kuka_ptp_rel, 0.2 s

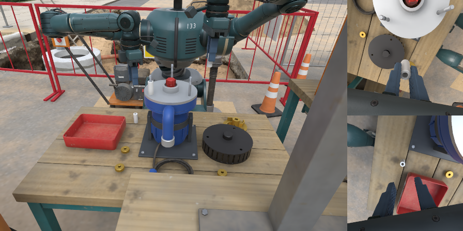R joints 105 48 -87 128 -73 95 -37, 329 -153 923, 0 0 -100, 88 47 0, 35. L joints 131 34 -102 101 -55 95 -16, 397 121 1044, 0 -1 -100, -99 -16 0, 16. Torso joints 263. Base. Camera 1110 24 1260, -85 -2 -53, -4 100 3

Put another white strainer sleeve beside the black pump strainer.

R: PTP_REL {A1 2.53, A2 -2.28, A3 1.96, A4 -4.42, A5 3.58, A6 2.74, A7 -0.75}
L: PTP_REL {A1 1.15, A2 3.31, A3 -3.85, A4 6.69, A5 -0.51, A6 -4.46, A7 10.86}
L: GRIP(0.0)
